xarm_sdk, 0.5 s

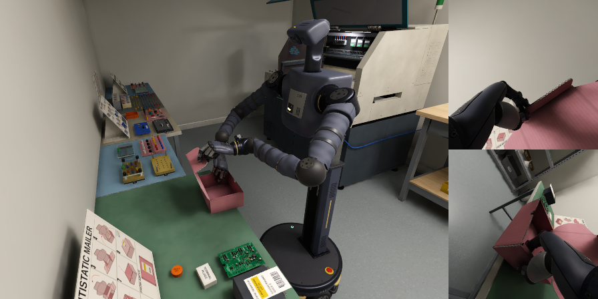R 493 -85 899, 42 -4 -91, 2 100 -3, 3, tips 13 33 123, 22 51 123, 8 51 121, -10 43 56, -22 42 51. L 593 48 1104, 76 -9 -64, -64 6 -77, 0, tips 16 -38 124, 25 -53 126, 8 -52 124, -10 -43 56, -22 -42 50. Base. Camera 790 947 1613, -28 -85 -45, -94 34 -5
right.set_servo_cartesian([492.7, -85.5, 899.0, -178.2, 24.6, 179.5])
right.set_gripper_position(28)
right.move_thumb(12.6, 32.9, 122.8)
right.move_index(22.0, 50.9, 123.4)
right.move_middle(7.6, 51.2, 121.2)
right.move_ring(-10.4, 42.9, 55.6)
right.move_little(-22.2, 42.2, 51.0)
left.set_servo_cartesian([592.8, 48.3, 1103.6, -129.7, -0.5, -96.0])
left.set_gripper_position(0)
left.move_thumb(15.6, -38.3, 123.7)
left.move_index(24.6, -53.1, 125.9)
left.move_middle(7.9, -52.2, 123.9)
left.move_ring(-10.4, -42.7, 55.7)
left.move_little(-22.1, -41.9, 50.5)
base.move(0.0, 0.0, 0.0)

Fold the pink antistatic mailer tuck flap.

right.set_servo_cartesian([492.7, -86.6, 885.3, -177.8, 23.6, 179.8])
right.set_gripper_position(0)
right.move_thumb(20.5, 71.8, 102.3)
right.move_index(19.1, 35.0, 114.8)
right.move_middle(4.6, 38.3, 114.3)
right.move_ring(-10.5, 43.1, 55.2)
right.move_little(-21.8, 42.3, 51.2)
left.set_servo_cartesian([596.4, 48.1, 1100.2, -130.1, -0.4, -96.0])
left.set_gripper_position(271)
left.move_thumb(15.5, -20.2, 123.7)
left.move_index(24.6, -74.6, 124.4)
left.move_middle(8.4, -71.6, 124.3)
left.move_ring(-10.4, -41.7, 59.7)
left.move_little(-22.1, -40.4, 54.0)
